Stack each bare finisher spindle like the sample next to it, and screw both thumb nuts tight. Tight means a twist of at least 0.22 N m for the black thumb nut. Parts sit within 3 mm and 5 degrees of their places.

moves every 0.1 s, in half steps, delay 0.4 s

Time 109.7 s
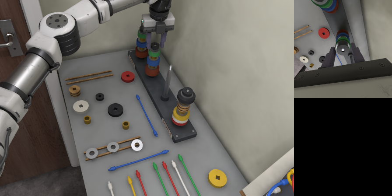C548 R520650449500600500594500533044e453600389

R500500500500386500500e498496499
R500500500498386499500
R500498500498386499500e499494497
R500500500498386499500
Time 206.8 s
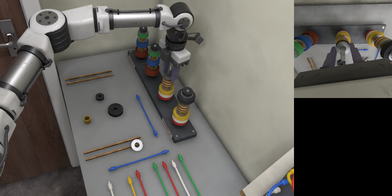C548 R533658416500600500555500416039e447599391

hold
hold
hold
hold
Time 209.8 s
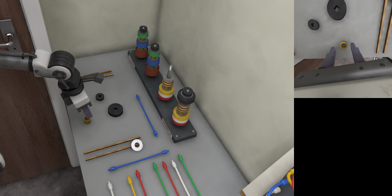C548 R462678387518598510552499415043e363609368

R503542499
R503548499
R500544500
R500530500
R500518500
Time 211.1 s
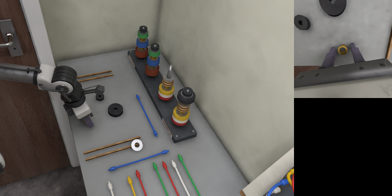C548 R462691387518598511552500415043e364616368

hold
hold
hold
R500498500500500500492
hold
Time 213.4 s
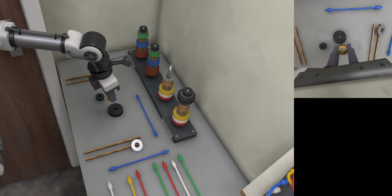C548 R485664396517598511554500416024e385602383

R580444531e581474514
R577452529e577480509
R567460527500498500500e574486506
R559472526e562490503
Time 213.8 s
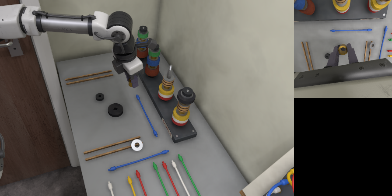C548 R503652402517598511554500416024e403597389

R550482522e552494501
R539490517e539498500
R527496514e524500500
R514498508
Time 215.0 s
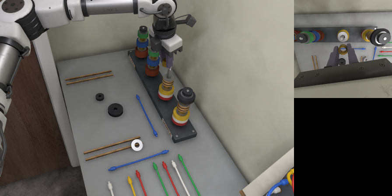C548 R528639413517598512555500417024e430592391

R509506508501500498500
R507508505
R502512501
R500520500
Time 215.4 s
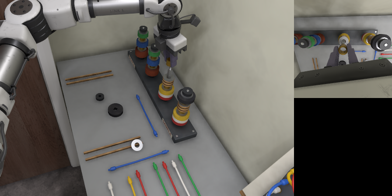C548 R532640415517598511555500417024e434593391

R500526500
R500528500e499506502
R500528500
R500542500
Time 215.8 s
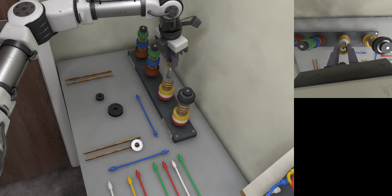C548 R534643416518598512555500417024e435594392

R500556500
R500544500
R500520500499500502516
hold
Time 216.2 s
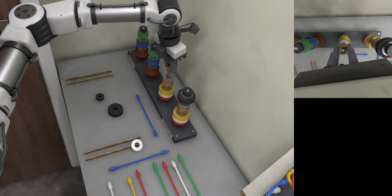C548 R534649416518598512555500417024e435596392

R500500500500500500500
hold
hold
R500500500
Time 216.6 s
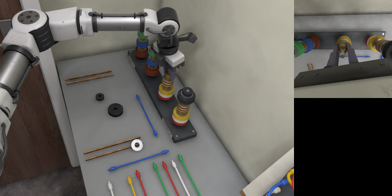C548 R534656416517598511555500417025e435601393

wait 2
R478494486e474488500
R455490472500498500536e448484499
R437496468502486496500e431486498
R431506468505474493500
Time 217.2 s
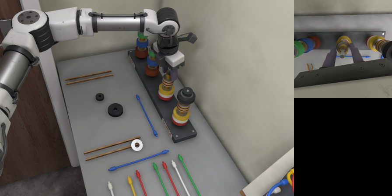C548 R534656416517598511555500417040e434601393

R429518473505468493500
R429526478505466493500
R432536481507464494500
R433540484507464494500e440500487
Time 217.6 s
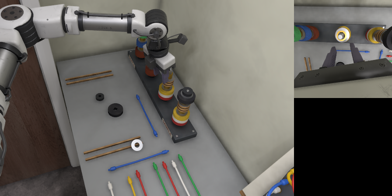C548 R524656411518597514561500421047e425599393

R432540486507466494500e441500485
R432540486509466495500e447504486
R435540485509466495500e454508486
R438540486508466497500
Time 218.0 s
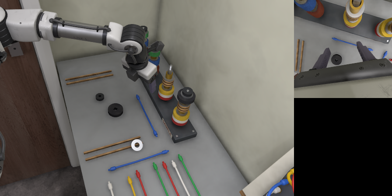C548 R509661406518595524579500438076e409599391

R446538489508470497500
R456536492507474499500
R470532494505480498500
R482526496504486500500
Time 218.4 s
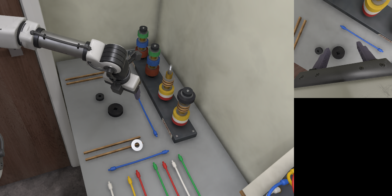C548 R495670403515593534592499460076e398600388

R492514499502492501500
hold
hold
R500524500500498500500
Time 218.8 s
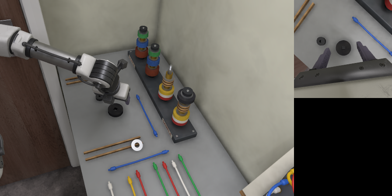C548 R486677402511591541597499477076e393603387

R500546500500494500500
R501552498
R500544500500496500500
R500530500
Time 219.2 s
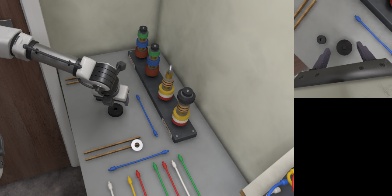C548 R486678402509591541598500479076e393604387

R500518500
R498512499
R498508499
hold
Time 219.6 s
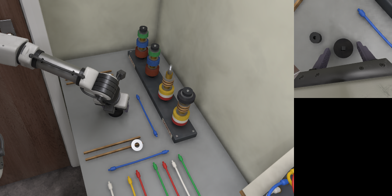C548 R486689401508591542598500483076e395610388

hold
R500500500500500500475
hold
hold
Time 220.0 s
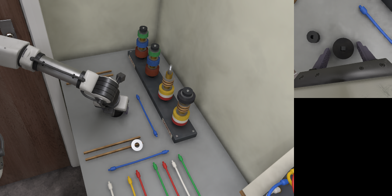C548 R486691401508591542598500483076e395612388

hold
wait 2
R500500500500500500493
hold
hold
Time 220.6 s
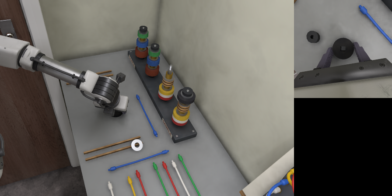C548 R486691401508591542598500483057e395612388

hold
R504474502500504500500
R510444502500510500509e497458497
R523424503500522500500
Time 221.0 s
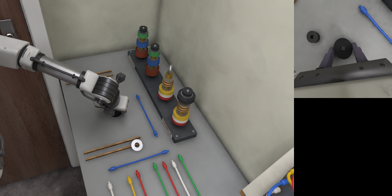C548 R486691401508591542598500483051e395612388

R537416505500530500500
R551414509500534500500
R559414510500536500500
R562416512500538500500
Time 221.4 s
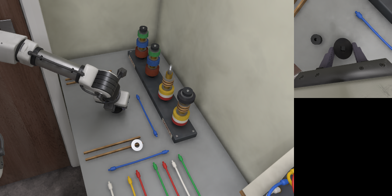C548 R487683402510591541597500477051e395608388

R562418512500538500500
R562420512500536500507
R562420512500536500500e533474504
R562428512501534498500e538476503
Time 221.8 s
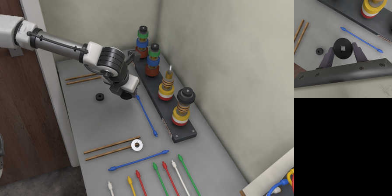C548 R498665403520591537588500453052e397598388

R560440513501530498500
R553456514500524500500
R546472515500520500500
R537484514501516498500
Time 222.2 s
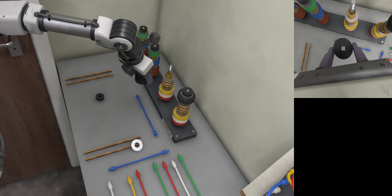C548 R511648406529591530573500432052e403592388

R528494512501510498500
R515500506500506500500
hold
hold
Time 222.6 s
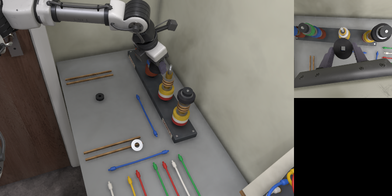C548 R522640409534591525560500420052e411591390

hold
R514500508
R527500518500498500500
R534504523
R532506522e532500503
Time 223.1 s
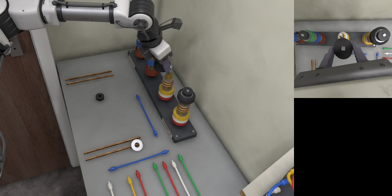C548 R525640410535591524557500418052e414592391

R525504517
R519504512
R508506508
R503508503
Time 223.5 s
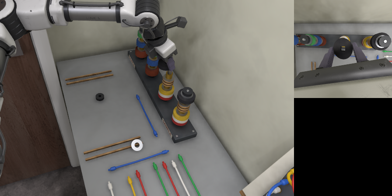C548 R529640413534591524557500418052e419593391

R500512500
R501518498
R500522500
R499522502
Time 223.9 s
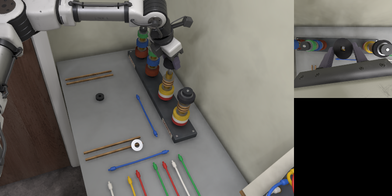C548 R533641416535591524557500418052e424593392

R500520500
R500518500
R500518500
R500520500
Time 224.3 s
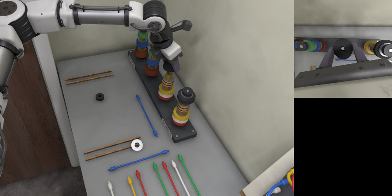C548 R534645416535591524557500418052e423595392

R500522500500498500500e500502500
R500522500499498502519
R500506500
hold
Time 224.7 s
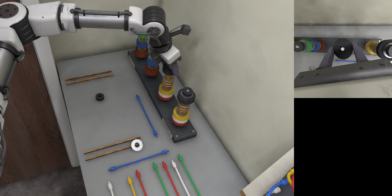C548 R534648416535591524557500418052e423597392

hold
hold
hold
hold
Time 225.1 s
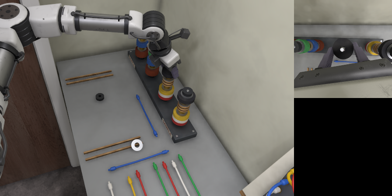C548 R534651416535591524558500418056e423598392

hold
R480494485
R462490468500498500486
R455492459503486499500
R460502456503474497500e466478492
R466510457504466495500e477476492
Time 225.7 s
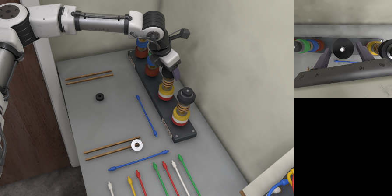C548 R534651416535591524558500418072e423598393

R470514459504464495500e490478493
R475518457503464497500
R480520456503466497500
R482524455503466497500
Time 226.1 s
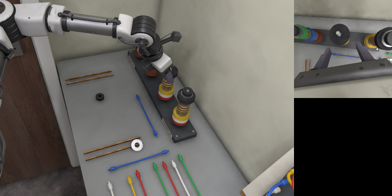C548 R525650408533590529565500424064e415595391

R484528456503464497500
R484528456505464498500
R484526456505464498500
R484526456505464498500
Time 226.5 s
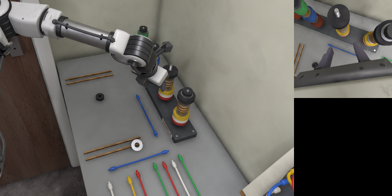C548 R520653399527588540583500444058e415591390

R484526456505464498500e552498501
R484526456505464498500e557500499
R484526456506464501500e561510500
R484526456506464501500
